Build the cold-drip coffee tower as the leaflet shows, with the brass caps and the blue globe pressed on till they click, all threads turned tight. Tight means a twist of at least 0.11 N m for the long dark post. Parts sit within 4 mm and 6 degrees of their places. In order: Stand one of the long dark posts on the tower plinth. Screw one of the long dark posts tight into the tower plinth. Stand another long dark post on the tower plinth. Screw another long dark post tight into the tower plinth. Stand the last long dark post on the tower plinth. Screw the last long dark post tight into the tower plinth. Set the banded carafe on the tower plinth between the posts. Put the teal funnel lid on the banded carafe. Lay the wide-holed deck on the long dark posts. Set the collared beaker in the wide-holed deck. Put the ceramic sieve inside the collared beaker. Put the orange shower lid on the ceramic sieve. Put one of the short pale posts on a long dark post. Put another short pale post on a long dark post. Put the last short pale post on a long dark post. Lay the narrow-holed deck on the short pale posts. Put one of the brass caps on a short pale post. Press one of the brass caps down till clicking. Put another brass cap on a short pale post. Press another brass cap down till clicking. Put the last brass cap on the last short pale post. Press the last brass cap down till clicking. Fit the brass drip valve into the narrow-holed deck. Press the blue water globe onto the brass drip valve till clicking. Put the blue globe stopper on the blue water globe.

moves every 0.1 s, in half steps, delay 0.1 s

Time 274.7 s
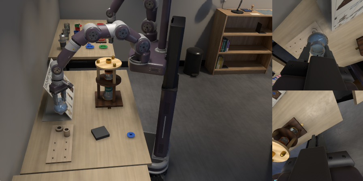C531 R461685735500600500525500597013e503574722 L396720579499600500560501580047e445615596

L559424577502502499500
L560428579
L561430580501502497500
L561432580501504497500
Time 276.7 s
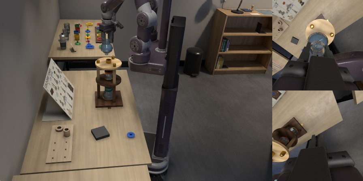C531 R461686735500600500525500597013e503574722 L460657666498600499566502575047e505565627

L507494508
hold
hold
B500499501
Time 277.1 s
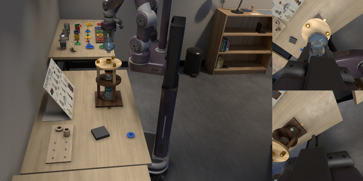C531 R461686735500600500525500597013e503574722 L462656669500600500566500575047e506565628

B501496509
B502489524
B504481541
B505476554
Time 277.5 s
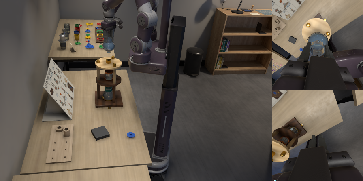C531 R460685734500600500524500597013e501574723 L462656668500600500565500576047e507565629

L501498506498500501500 B506472562
B507470566
B507472563
B505475556
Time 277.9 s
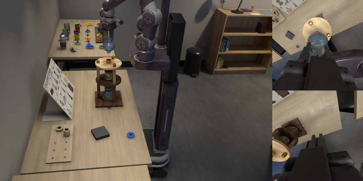C531 R447685732500600500504500600013e490574728 L462656667500600500549500587047e513565636

B504481543
B502488528
hold
hold
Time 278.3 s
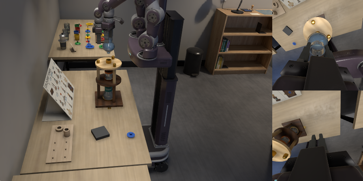C531 R438686728500600500491500600013e482574730 L461656666500600499537501593047e517565642

hold
hold
hold
L499500503
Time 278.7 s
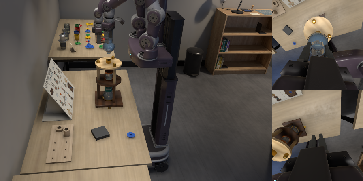C531 R439685727500600500491500600013e482574730 L462656665500600500537500593047e517565642

L499512503
L499526503
Re500502500 L501528502e480496509
L502522499
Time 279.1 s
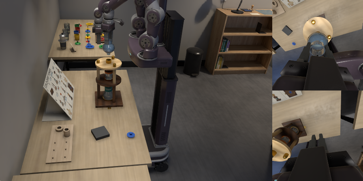C531 R438686727500600500491500600013e482574730 L461659666500600499537501593047e515565643

L502512499
hold
hold
hold
hold
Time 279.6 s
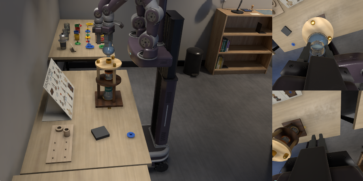C531 R438686727500600500491500600013e482574730 L461662666500600500537501593047e513565644

L503504498
L503510498499500498500
L503516498
L503520498
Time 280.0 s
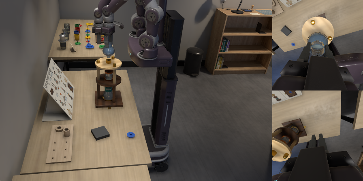C531 R438686727500600500491500600013e482574730 L461664666501600499537501593047e512565644

L503520498
L502518499
L502516499
L502514499
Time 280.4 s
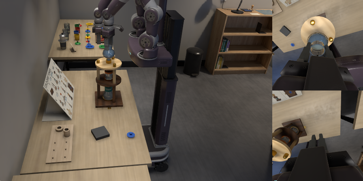C531 R438686727500600500491500600013e482574730 L461669666501600499536501593047e509566645

L502512499
L502510499
hold
hold
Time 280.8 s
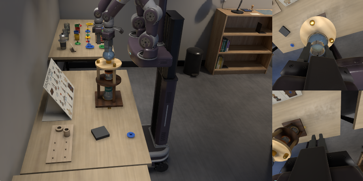C531 R438686727500600500491500600013e482574730 L461672666501600499536501593047e508567646

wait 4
L502500499
hold
hold
L502508499
L503514498
L503522498
L503528498
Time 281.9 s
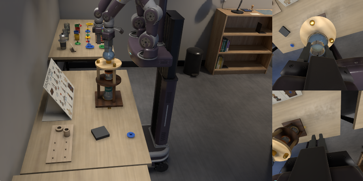C531 R439685727500600500491500600013e482574730 L462672666500600499536501593047e507567646

L503528498
hold
hold
L503510496
L503500496
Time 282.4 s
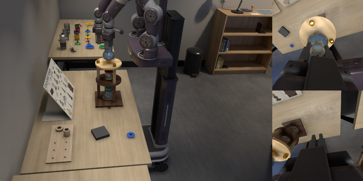C531 R439686727500600500491500600013e482574730 L462673666500600500536500593047e507567646

L503498498
L503498498499502498515
hold
hold
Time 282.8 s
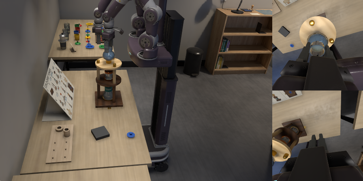C531 R438686727500600500491500600013e482574730 L462673666501600499537500593050e507567646

hold
L500496500
Re500502500 L500476500e510486497
Re500504500 L501454497e522478490
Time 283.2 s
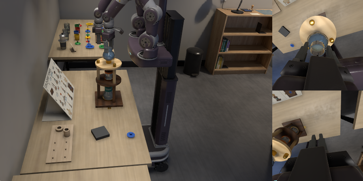C531 R438685727500600500491500600013e482574730 L462672665501600499537500593062e507567646

L508436486
L516434468500498500500
L528470436
L539516410
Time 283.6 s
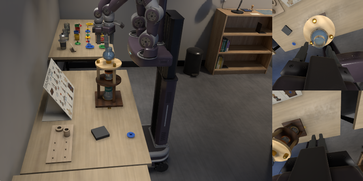C531 R438686727500600500491500600013e482574730 L463660662501600500537500593062e515563642

L543544400
L544554402499500498480
L543558405
L542562408498500501500
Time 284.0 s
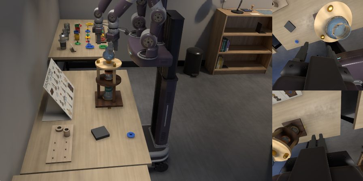C531 R439685727500600500491500600013e482574730 L471667642501600501537499593053e521563638

L541566409
L542570410
L541574413
L537576415
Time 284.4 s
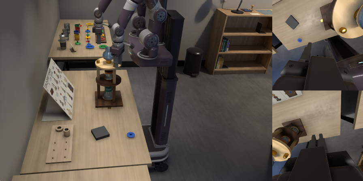C531 R439685727500600500491500600013e482574730 L480682622500600501537499593042e515566634

L537580418
L534584421
L534586426498500501500
Re500502500 L533590429e466574391
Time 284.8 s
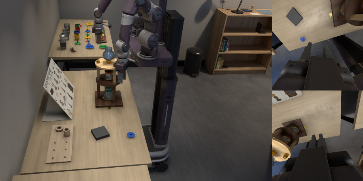C531 R438685727500600500491500600013e482574730 L486697606500600501536499593042e502576617

Re500500500 L530592431e488584408
L529594433
L527590434
L527590434
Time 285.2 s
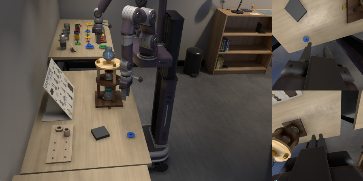C531 R438686727500600500491500600013e482574730 L493718590500600501537499593042e498594594

L527592434
L527594434
L525594438
L522592444
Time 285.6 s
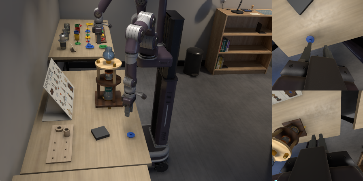C531 R439685727500600500491500600013e482574730 L500741574500600501537499593042e503615582

L516576463
L508554482498500501500
L503528494
hold
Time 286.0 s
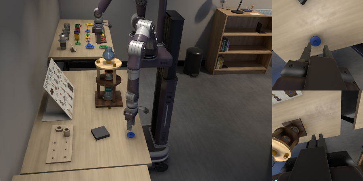C531 R439685727500600500491500600013e482574730 L503758566500600501537499593042e506632574

L500498500
hold
hold
hold
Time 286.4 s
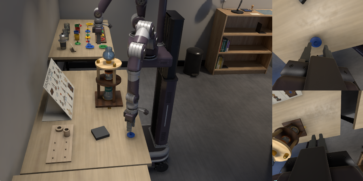C531 R438685727500600500491500600013e482574730 L503760566500600500537500593042e506633575

hold
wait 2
L503512494
L507528487
L507532492
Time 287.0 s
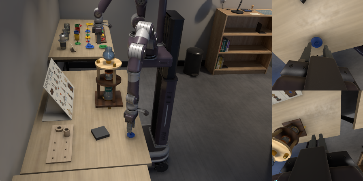C531 R438685727500600500491500600013e482574730 L503762565500600500537500593042e506634574

L503528496
L500522500
L501516502500502500467
hold
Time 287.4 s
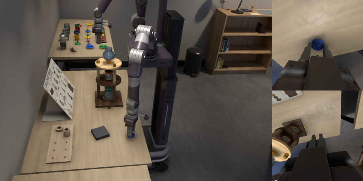C531 R438685727500600500491500600013e482574730 L504768564500600500537500593037e507641572

L500500500498500501500
hold
hold
hold
L496468509
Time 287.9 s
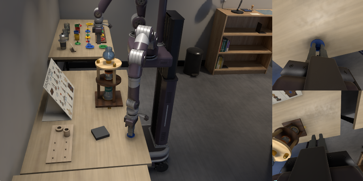C531 R439685727500600500491500600013e482574730 L504768564500600500537500593016e507642572

L493436520
L486416540
L480408559
L479404565
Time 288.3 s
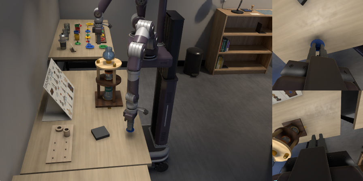C531 R438685727500600500491500600013e482574730 L502757568500600499537501593016e506630577

L478404567
L478406567
L478406567
L478408567502500499500
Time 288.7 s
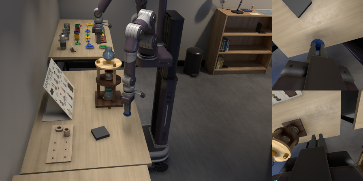C531 R438685727500600500491500600013e482574730 L496736581500600499537501593016e502610591

L477408570
L477410570
L477410570
L477410570
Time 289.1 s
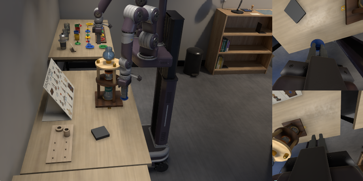C531 R438686727500600500491500600013e482574730 L491718593500600499537501593016e500590606

L475410569
L474412572
L472414573
L470414574
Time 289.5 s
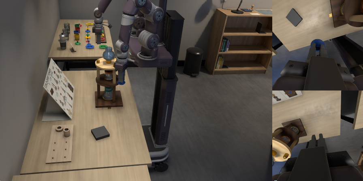C531 R438686727500600500491500600013e482574730 L484696610500600499537501593016e506574625

L470418574
L469420577502500499500
L467424580
L465428586
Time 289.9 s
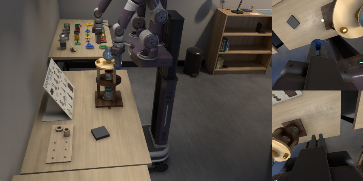C531 R439685727500600500491500600013e482574730 L478678627500600498537502593016e520566636

L463432589
L461438590
L462442592
L462446592
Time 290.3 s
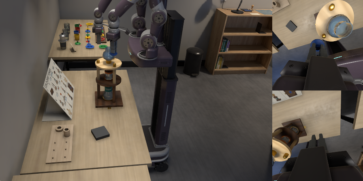C531 R439685727500600500491500600013e482574730 L470663646500600499537501593016e524563638

L465456588
L474484567
L483510544
L493514520
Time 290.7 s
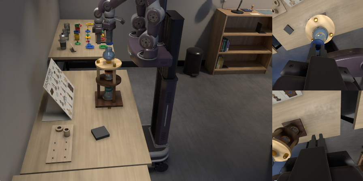C531 R438686727500600500491500600013e482574730 L463655663501600499537500593016e518563641

hold
hold
L503498501
hold
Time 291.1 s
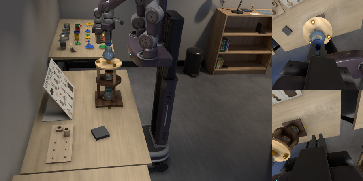C531 R438686727500600500491500600013e482574730 L461657666501600500537500593016e515564642

L503504498
L504508495
L504516495
L503520496
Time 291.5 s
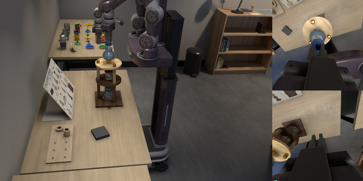C531 R438686727500600500491500600013e482574730 L462658666501600500537500593016e515564643

Re500502500 L503520498e485496506
L502518499e487496505
Re500502500 L503518501e487498505
L503516501
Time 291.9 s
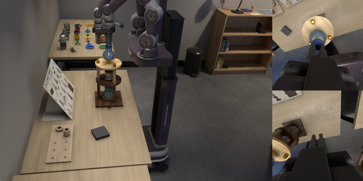C531 R438686727500600500491500600013e482574730 L462663666501600500537500593016e512563644

L502516499
L502518499
hold
L502516499
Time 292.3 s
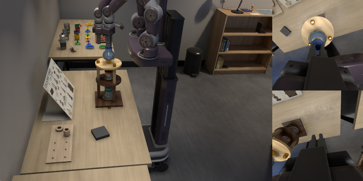C531 R439685727500600500491500600013e482574730 L462664666500600500537500593016e511563644

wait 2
L503508498
L503500498
L502498499
L502498499502498499518
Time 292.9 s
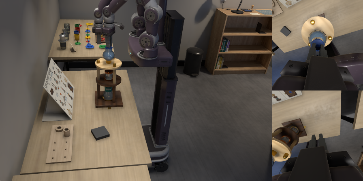C531 R438686727500600500491500600013e482575730 L462664666500600500537500593016e512564644

hold
L502498499500500500500
L502500499
L502496499
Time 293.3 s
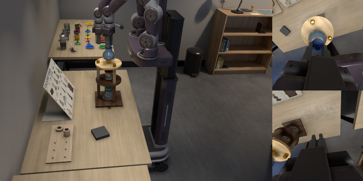C531 R438685727500600500491500600013e483575730 L462664666500600501537499593034e511563644

L502478499
L502458495
L501456469
L501466440
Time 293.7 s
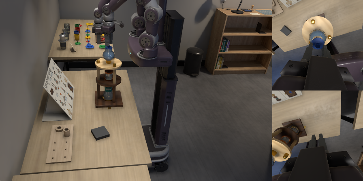C531 R438686727500600500491500600013e482575730 L462660665500600501537499593034e514562643

L500480410
L500492393
L500500390
L501500396
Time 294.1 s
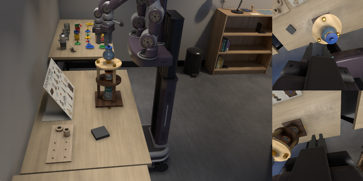C531 R439685727500600500491500600013e482575730 L461655647500600502537498593034e520561639

L502500417
L502500442
L503500469
L501500490497500499500
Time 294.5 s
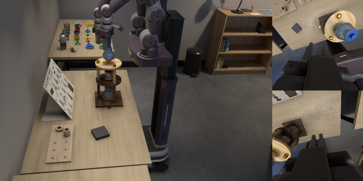C531 R438685727500600500491500600013e482575730 L461655629500600502537498593034e520561637

hold
hold
hold
hold
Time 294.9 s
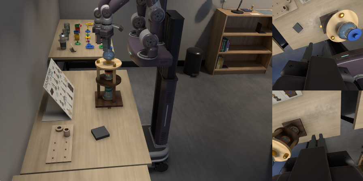C531 R438685727500600500491500600013e482575730 L461655628501600501537499593034e519561637

hold
hold
hold
hold
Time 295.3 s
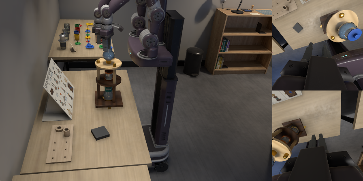C531 R438685727500600500491500600013e482575730 L461655628500600501537499593034e519561637

hold
hold
hold
hold
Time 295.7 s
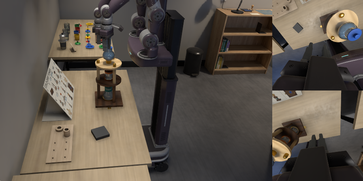C531 R438685727500600500491500600013e482575730 L461655628500600501537499593034e519561637

done
